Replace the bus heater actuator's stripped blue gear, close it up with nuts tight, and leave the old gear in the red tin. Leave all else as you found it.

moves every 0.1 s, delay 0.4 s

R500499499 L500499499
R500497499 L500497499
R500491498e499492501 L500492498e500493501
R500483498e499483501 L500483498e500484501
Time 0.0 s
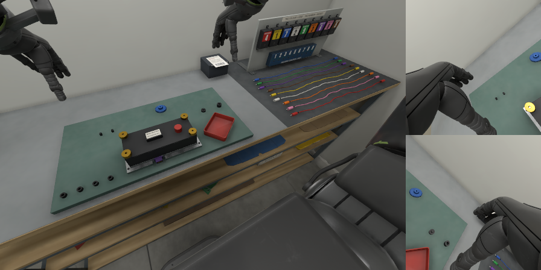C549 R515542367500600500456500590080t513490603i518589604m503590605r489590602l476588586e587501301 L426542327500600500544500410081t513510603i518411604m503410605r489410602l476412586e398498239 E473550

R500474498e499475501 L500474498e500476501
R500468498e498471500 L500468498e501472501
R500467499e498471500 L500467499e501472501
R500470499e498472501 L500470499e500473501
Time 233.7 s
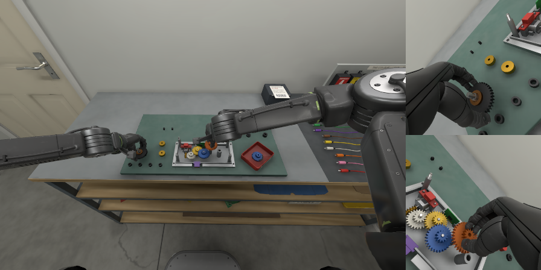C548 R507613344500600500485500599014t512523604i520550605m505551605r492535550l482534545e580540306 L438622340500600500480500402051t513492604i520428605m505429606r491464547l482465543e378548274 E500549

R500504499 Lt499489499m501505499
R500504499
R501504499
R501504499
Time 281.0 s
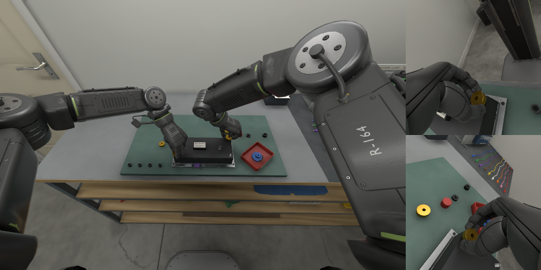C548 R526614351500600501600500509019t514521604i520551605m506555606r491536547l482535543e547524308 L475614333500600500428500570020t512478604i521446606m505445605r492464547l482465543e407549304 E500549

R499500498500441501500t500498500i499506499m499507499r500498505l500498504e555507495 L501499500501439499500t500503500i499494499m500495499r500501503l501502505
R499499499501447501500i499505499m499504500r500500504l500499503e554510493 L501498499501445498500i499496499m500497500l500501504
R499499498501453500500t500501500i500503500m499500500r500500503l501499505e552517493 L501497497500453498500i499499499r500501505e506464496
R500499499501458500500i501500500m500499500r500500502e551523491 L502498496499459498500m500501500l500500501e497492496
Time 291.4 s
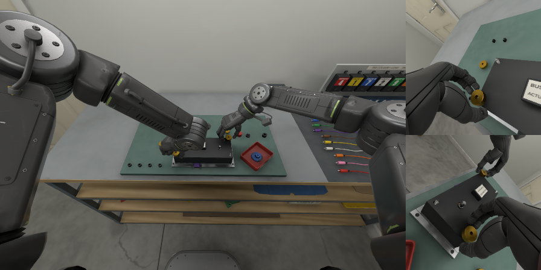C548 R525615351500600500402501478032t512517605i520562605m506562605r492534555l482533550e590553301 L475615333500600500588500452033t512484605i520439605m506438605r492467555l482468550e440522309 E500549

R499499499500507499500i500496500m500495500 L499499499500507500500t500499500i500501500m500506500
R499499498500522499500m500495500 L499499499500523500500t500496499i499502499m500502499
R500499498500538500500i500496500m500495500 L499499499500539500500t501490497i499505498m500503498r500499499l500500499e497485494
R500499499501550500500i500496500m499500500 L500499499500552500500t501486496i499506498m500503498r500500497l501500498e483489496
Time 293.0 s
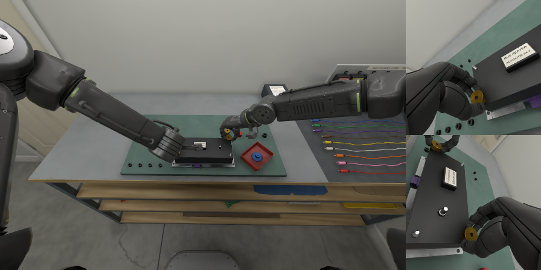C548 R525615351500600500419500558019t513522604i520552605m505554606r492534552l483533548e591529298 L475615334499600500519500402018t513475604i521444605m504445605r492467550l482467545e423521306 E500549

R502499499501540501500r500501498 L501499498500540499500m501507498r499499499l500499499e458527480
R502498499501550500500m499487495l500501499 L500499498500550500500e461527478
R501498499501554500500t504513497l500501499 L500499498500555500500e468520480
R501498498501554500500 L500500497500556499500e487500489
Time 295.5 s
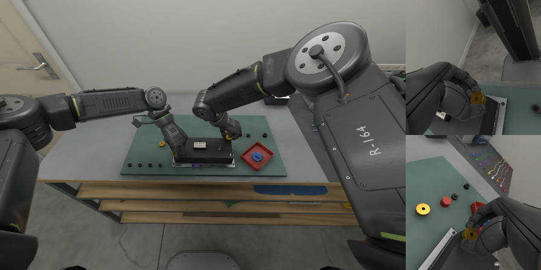C548 R526615351500600502600500506018t513522604i520552605m506554606r491536547l482535543e547525308 L475614333501600499432501573019t512477605i520446605m505446605r491464547l482465543e409550305 E500549

R498499496499482500500t500499500i500501500m500501500 L500499497502480501500t500501500i500499500m500499500
R498499496499467500500t500499500i500501500m500501500 L500499498501464501500t500501500i500499500m500499500
R499499496499453500500t499498500i500501500m500501500e528491497 L500499498501451501500t501501500i500498500m500498500e471490480
R499500497499445500500t499497500i500501500m500502500e546501499 L500499499500443500500t501502500i500497500m500497500
R499499498500442500500t500494500i500505499m500506499r500499501l500500501e554505498 L500500499501438500500t501505500i500494500m500494500r500501501l500501501
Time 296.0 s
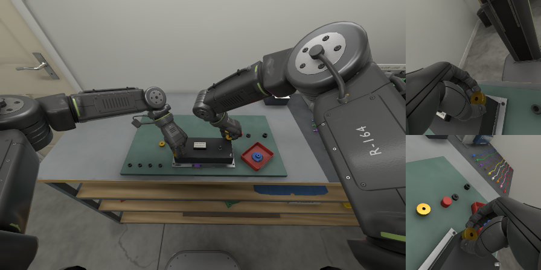C548 R526615351500600501600500508019t513522604i520553605m506555607r491536547l482535543e547525308 L475614333501600499430501572019t512478605i520446605m505446605r491464547l482465543e408550305 E500549

R500500499500442501500t500496500i499505499m500507498r500500503l501498502e555507495 L500500500501438499500t500504499m500494499l500500502
R500499499500448501500t500498500i499505499r500498505l500498504e553511493 L501498499501444498500r500500504l500501503
R500499498500454500500i500502500m500501499r500499503l500499503e552517492 L501497497500452498500m500499500r500501504l501502505e502468495
R501499498501458500500t500501500r500498503l500500502e552523491 L502497496500457498500r500501506e495496494
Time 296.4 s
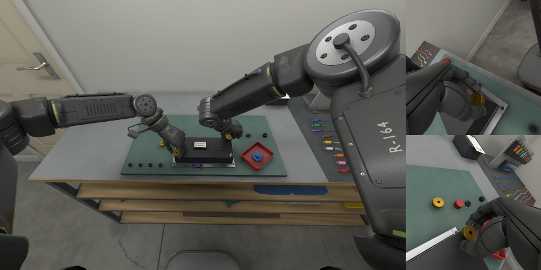C548 R526615351501600500581500559026t513519604i520558606m506558607r491536547l482535543e560523308 L475615334499600500403499522026t512480605i520443605m505442606r491464547l481465543e398545298 E500549

R501500499501455501500m500498500r500499503l501500501e555530487 L502499497500453499500t500499500l500500502e490522496
R501500499500449501500l501500501e556531482 L501499500501446499500m500501500r500500504l500500501
R502500500500444500500l500500501e550528480 L501498502502439499500r500500502l500500501
R503500499500442500500r500500501l500500501e539521481 L501497502503437499500
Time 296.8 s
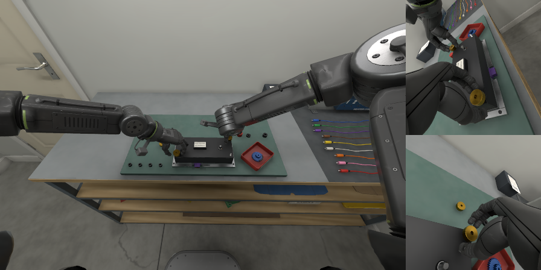C548 R525614351500600500533500594034t513516604i520562605m506564605r492534552l482533546e577527305 L475615334499600500408499460033t512484604i520438605m505437605r491466551l482467547e396535295 E500549

R503500500501444501500r500500501l500500501e526513485 L502497501503440499500e529509526
R502499500500448501500l500500501e515507491 L501498500502444499500l501500501e540491529
R501499501501451501500l500500501 L500499500501448500500e550475530
R500499501501453501500l500500501 L500499500500450500500e558465528
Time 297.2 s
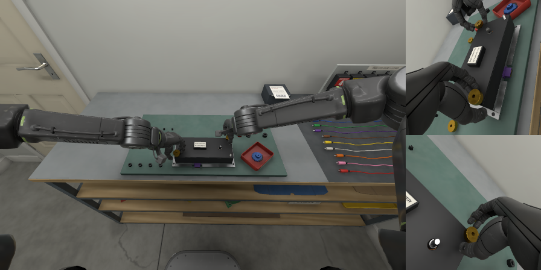C548 R525615351501600499483501599032t513517604i520562605m506562605r492533554l482533548e590535300 L475615333499600498441498420032t512483604i520438605m505438605r492466555l482467549e394543295 E500549

R500499502501454502500 L499499500500451501500e565456523
R500498501500451501500l501500501 L499498500500447501500e572453517
R500498499500445501500 L499498500500443502500e575457511
R499498498500441502500 L498498500500439502500e571466506
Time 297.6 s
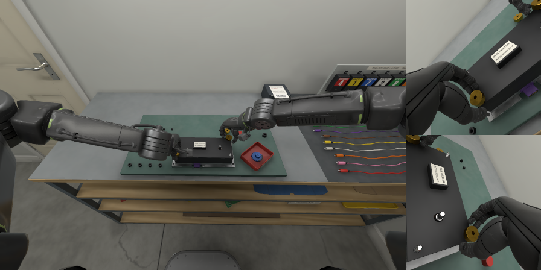C548 R525615351502600499428502570032t513517604i520562605m506562605r492533555l482533549e597538296 L475615334501600500503500400032t512483604i520438605m505438605r492466555l482467550e405542303 E500549

R498498498500440502500 L498498499500437502500e567472501
R497499498500444502500 L499498499500441501500e559478497
R498499498500451501500t500501500i500499500m500499500e460508521 L500498499500448500500t500499500i500502500m500502500e546486496
R498499498500465500500t500504500i500496500m500495500 L501498499500463500500t500496500i500505500m500505500
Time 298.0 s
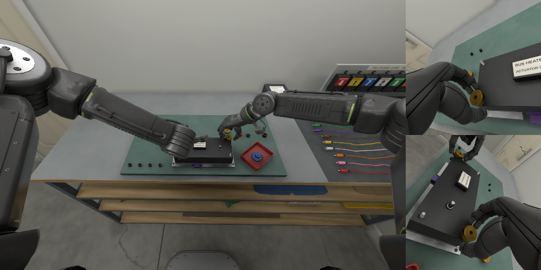C548 R526615352502600500402502521032t513517604i520562605m506562605r492533555l482533550e596548297 L475615334502600500559499419032t512483604i520438605m505438605r492466555l482467550e427528309 E500549

R499499498500479499500e478496509 L500498499500478500500i500505500
R499499498500492499500t500504500i500496500m500495500 L499499498500491500500t500496500i500505500m500505500
R499499499500500499500t500504500i500496500m500495500 L499499499500500500500t500496500i500505500m500505500
R500499499500515499500t500499500i500496500m500495500 L500499499500515500500t500496500i500506500m500505500
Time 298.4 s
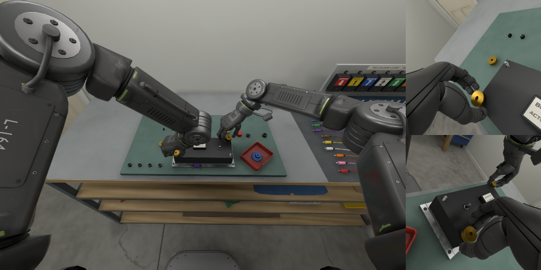C548 R525615351499600500410499457032t513517604i520562605m506562605r492533555l482533550e585555304 L475615334500600500597500474031t512483604i520439605m505439605r492466555l482467550e446520309 E500549

R500499499501530500500i500496500m500495500e524494490 L500499499500532500500t500501500i500501500m500503500e498489494
R500499498501545500500i500496500m499500500 L499500499500547500500t501495499i499504499m500502499e490487493
R500499498501554500500i500496500 L500500498500557500500t501489497i499506498m500504498r500500498l500500498e473494496
R500499499500559501500t500505500i499499500m500497499 L500500498500562500500t501484495i499508497m500506497e452507500
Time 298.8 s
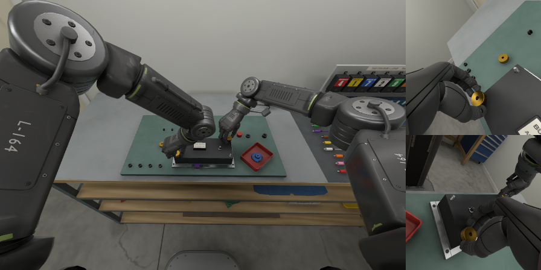C548 R525616351500600500418500442023t513520605i520557605m506556605r492533555l482533550e581554306 L475615334500600500600500492022t512479604i520444606m505445605r492466555l482467550e450520309 E500549

R500499499500560501500t500511498i499497499m500493498r500501498l500500498 L500499499500562500500r500500497e445510499
R499499499500552502500t501516496i498494498m500490496r500500497 L500499499501554500500t499486496i499510497m500508497l501500498
R499498498501540502500e498460495 L500499498501542500500r500500498e461506495
R499498498501530502500t501515496i499492498m499490497r500500498l501500498 L501499498501532500500r500500498l501500498e464509495
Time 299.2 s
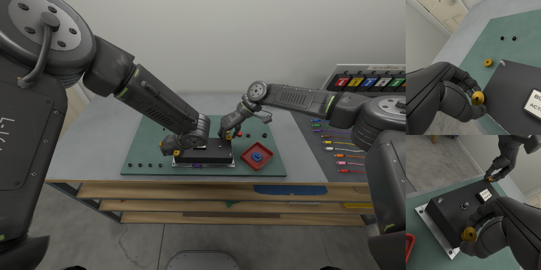C548 R525615351501600501400501490023t513519604i521553606m505556606r492533555l482533550e593548300 L475615334500600500581500441019t514478604i520445606m505446605r492466555l482467549e442516307 E500549

R499498498501526501500i499493498m499490497r500500498 L500499498500527500500r500500498l500500498e463515495
R500498498500525500500t502513497i499494498m500491497r500500498l501500498e466452505 L500499498500525500500e462518495
R500499497499525500500t501511498i499496499m500493498r500500498l500500498e476469504 L500499498500526499500r500500498l500500498e460521493
R500499497499526501500t501511497m500493497r500500498 L500499498500527499500e458522490
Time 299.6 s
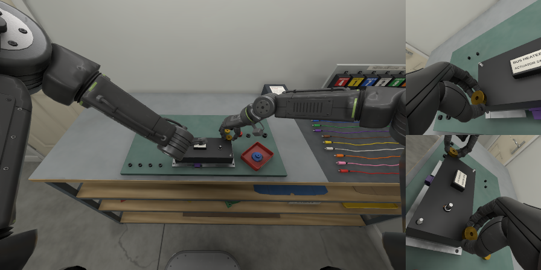C548 R526615351501600500409501542019t513522604i520553605m506554605r492534553l482533548e596539297 L475615334500600500538500408018t513477604i521445605m505446605r492466552l483467547e431518307 E500549

R500499497500528501500r500500498l500500498e520527498 L500499498500529500500e460523488
R500499498501529501500t503512497m500491496r500501498l500501498e524538498 L501499498500529500500t502486496r500499498l500499499e462523486
R501498499501534500500t504513497i499494498m500489496e518542500 L500499498500534500500e460525483
R501498499501544500500t505514496m500488495 L500499497500545500500e457528478
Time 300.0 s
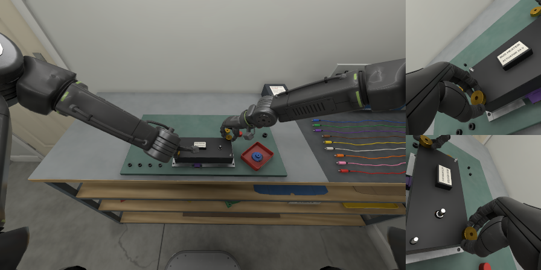C548 R526615351501600500425500567019t512522605i520553605m505554606r492533551l483533546e587524298 L475615334500600500508500400018t512476604i521445605m505446605r492466550l482467545e419523305 E500549

R501498499501552500500i499493498r500501499l500501499 L499500497500553500500e463525478
R500498498501554500500 L499500497500556499500e475513483
R500499498501552501500m499489496e469506519 L500500497499554499500e494493493
R500499498501548500500e464499518 L500499499500549498500e502492500
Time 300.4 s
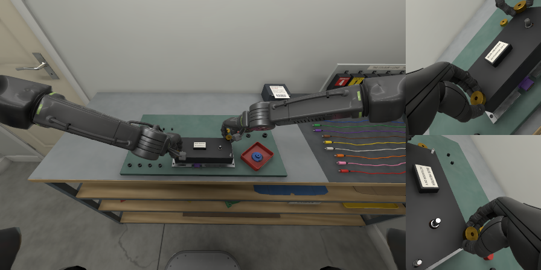C548 R525615351500600500456500590019t511523604i520553605m505555606r492534548l482534543e594536297 L475614334499600500468500405018t512477604i521446605m505445605r492466548l482466543e402533299 E500549

R500500498500544500500i499494498m499490496r499501499e459489517 L500499500501543498500e499509501
R500499497500541500500e456480514 L500499500501541498500t505487497m500511496r500499499l500499499
R499499497499545499500e446472512 L500499499500546499500
R500498497499552499500e435470510 L500499498499554499500
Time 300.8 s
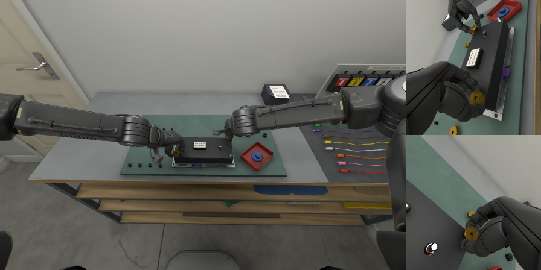C548 R525615351500600500507500600019t513522604i520553605m506554606r492535547l482535543e588539301 L475615333498600499422498437018t511476604i521445605m505444606r492466548l482466543e396535295 E500549

R500498498499558499500e436480508 L500499497499560499500t501486496i497509497m500508497r499499500
R500498498500561500500e439488505 L500499497498563499500
R499498497500555500500t500514496i499492497e447494502 L500499497498557499500
R499498497500546500500e456497500 L500499497499548499500
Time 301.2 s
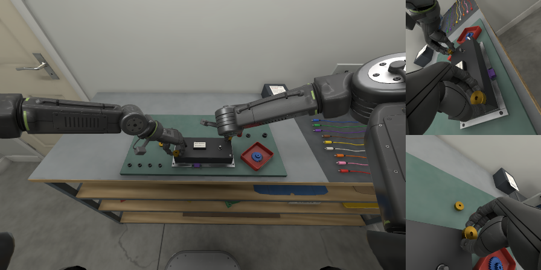C548 R525615351499600501554500584018t514523604i520554606m505554606r491536547l482535543e574533307 L475615334498600501401499483018t514477604i521446605m505446605r492465547l482465543e395540295 E500549

R498497498500531500500e469499499 L500498497499532499500
hold
L500499498500507500500
R499498497 L500499498
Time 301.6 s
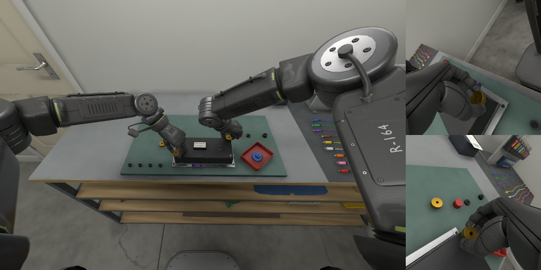C548 R526615351500600501595500532018t515523604i520553605m505554606r491536547l482535543e555527309 L475615334499600501414499550019t513477604i520445605m505446605r491464547l482465542e403549302 E500549

hold
hold
R500499498500498500500t500509498i499495499m500493498 L500499498500498500500t501490498i500505499m500505498
R500499498499494500500t500502500i500499500m500498500 L500499498500494500500t500498500i500501500m500501500
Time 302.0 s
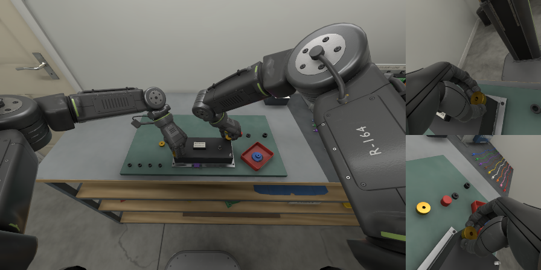C548 R525615351500600501600500506018t513523604i521553605m505554606r491536547l482535543e547526308 L475615333500600500431500572019t513477604i519446605m505446605r491464547l482465542e408550305 E500549

R500499498499481500500t500499500i500501500m500501500 L500499498500480500500t500501500i500499500m500499500
R500499497500466500500t500499500i500501500m500501500 L500499498500465500500t500501500i499498500m500498500
R500499497500453500500t500498499i500502499m500502499e527490497 L500499498500451500500t501501500i499498500m500498500e471491480
R500499498500446500500t500498500i500502500m500502500e541497498 L500499499500443500500t501502500i500497500m500497500
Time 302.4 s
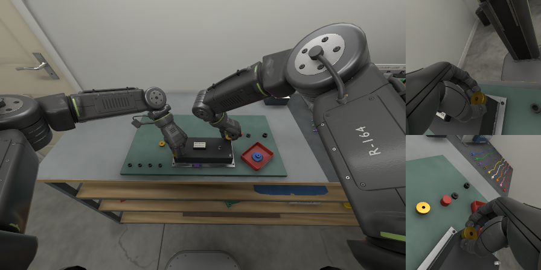C548 R525615351500600501600500506019t513522604i521554605m505554606r491536547l482535543e547526308 L475615334500600500431500572019t513478605i520446605m505446605r491464547l482465542e408550305 E500549

R500499499500442500500t499495500i500506500m500507499r500500501l500500501e552503497 L500499499500438499500t500504500i500495500m500494500r500500501l500500501
R500499499500442500500t499497500i499506500m500505499r500498505l500498504e555507495 L501499500501438499500t500503500m500494500r500501504l500501503
R500499498500447500500t499498500i499504500r500499504l500499503e556512493 L501498499501443498500m500495499r500501503l501502505
R500499498500453501500i499501500l501498503e555519492 L502498497500451498500i501498500m500499500r500501505l500501503e501470495
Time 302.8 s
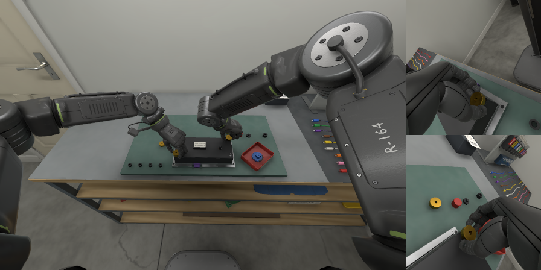C548 R526615351500600500590500544024t514520604i521557605m505556606r491536547l482535543e551523308 L475615334499600501408499539024t513480605i519444605m505444606r491464547l482465542e402549301 E500549

R501500498500457501500r500500502l501500504e554525490 L502498496499456498500r500500503e494500495
R501500499501453501500e556530486 L502499497500452499500r500499503l501501502
R501500499501448500500r500500502e555532482 L501499500501444499500m500501500r500500502l501501503
R502500499501443500500r500500502e548526480 L501497502502438499500
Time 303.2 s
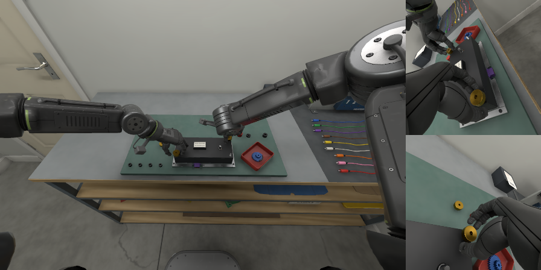C548 R525615351501600500545500590032t513517604i520562605m505562605r491534551l481533546e568524306 L475615334498600501404499471032t513483605i519439605m506437605r491465550l482466546e396538296 E500549

R503500499500442500500e536517482 L501496503503437499500t499500500
R503500500500444501500r500500502e525512486 L501497502503440499500r500501501l500500501e530509525
R502500500500448501500e515508492 L501498501502445500500e542490529
R501499501501452502500 L501499500501448500500e549476530
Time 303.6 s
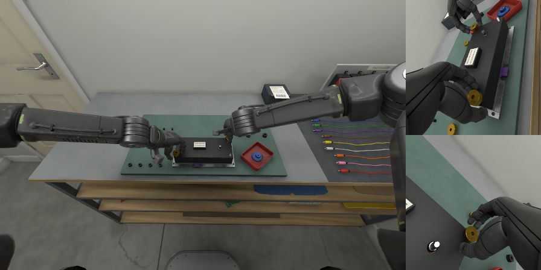C548 R525615351501600500481501598032t513517604i520562605m505562605r491534553l482533549e590535300 L475615333499600498442498418033t513483605i520438605m506438606r491465554l482467549e394543295 E500549

R500498502501455502500l500499501 L500499499501451501500e558464528
R500498502501455501500 L499499499500452501500e564455522
R500498500500451501500 L499499500500449501500e571452517
R500499498500446501500 L498499500500443501500e574456511
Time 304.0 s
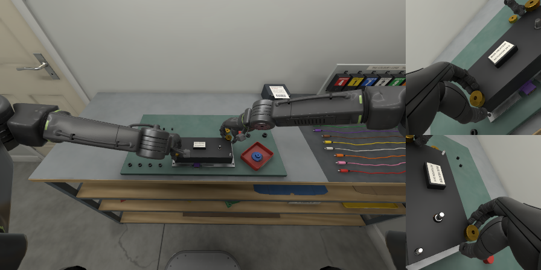C548 R526615351502600499427502569032t513517604i520562605m505562605r491534555l482533549e597538296 L475615334501600500504500400033t512483605i520438605m506438606r491466555l482467550e405543304 E500549

R499499498500442502500 L498498500500439502500e571466506
R498499498500440502500 L498498499500437502500e567473501
R498499498500444501500 L499498499500442501500e559479497
R498498498500451501500t500501500i500498500m500499500e460507521 L500498499500449500500t500497500i500502500m500502500e546488497
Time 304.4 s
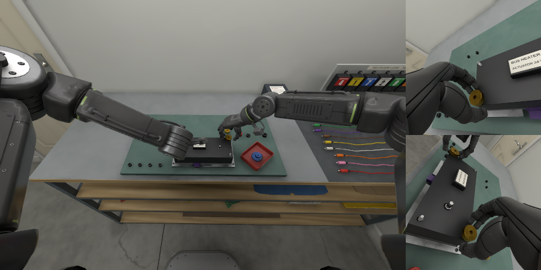C548 R526615352502600500402502520032t513517604i520562605m505562605r491534555l482532550e596548297 L475615334502600500559499419033t512483605i520438605m506438606r491466555l482467550e427528310 E500549

R498499498500465500500t500504500i500495500m500495500 L501498499500463500500t500494500i500506500m500506500e529493497
R499499499500479500500i500495500e478496509 L500498499500477500500t500494500
R499499499500492499500t500504500i500495500m500495500 L500498499500491500500t500494500i500506500m500506500
R500499499500500499500t500504500i500495500m500495500 L500499499500500500500t500495500i500501500m500506500
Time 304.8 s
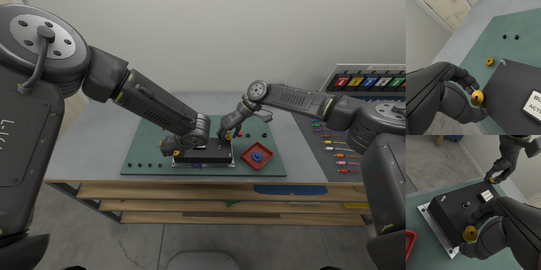C548 R525615351500600500407500463032t513517604i520562605m505562605r491534555l482532550e588554302 L475615334500600500594500467032t512483605i520438605m506438606r491466555l482467550e442521309 E500549

R500499499501515499500i500495500m500495500 L500499499500515500500t500498499i499502499m500502499
R500499499501530500500t500499500i500495500m501500500 L500499499500532500500t501493498i499505499m500504498r500500499l500500499
R500499499501545500500t500504499i499498499m500499499e534490484 L499500499500547500500t501487496i499508498m499506497r500500497l501500498
R500499499500554500500t501510498i499496498m500496498r500500498l501501498 L500499499500557500500t501489497i499506499m500505498e472494497
